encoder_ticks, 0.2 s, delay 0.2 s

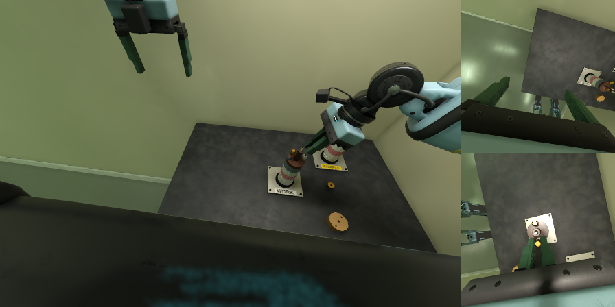R joints 99 52 -78 110 -80 81 -32, 444 -183 214, 0 34 -94, 100 -1 0, 12. L joints 142 36 -107 86 119 -98 48, 484 218 395, 0 0 -100, 0 -100 0, 110. Torso joints 489. Base. Camera 125 10 556, 61 8 -79, 13 -99 0
3174,2639,1158,3300,1139,2970,1689,12,3659,2456,828,3028,3404,936,2592,110,489,0,0,2048

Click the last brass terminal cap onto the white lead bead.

3156,2641,1152,3302,1123,2954,1684,0,3659,2456,828,3028,3404,936,2592,110,489,0,0,2048
